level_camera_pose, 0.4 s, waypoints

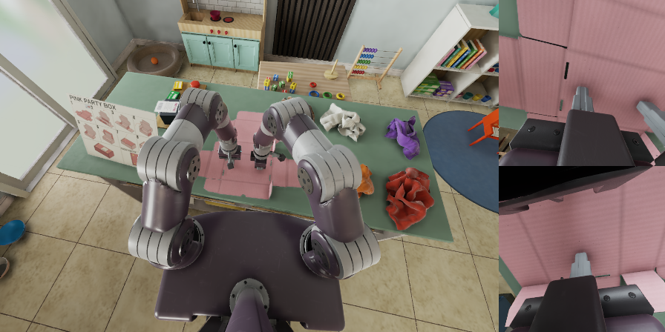R 50 824 431, 0 100 0, 11 0 99, 0. L -84 818 451, 0 100 0, 100 0 -9, 0. Base. Head 3 62. Camera 842, 0 88 47, 100 0 0
R513706358500600500511500599000 L479704363500600500600500491000 B500500500 E500500

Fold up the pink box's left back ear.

R513708357499600500511500599000 L461700382500600500600500495000 E499500
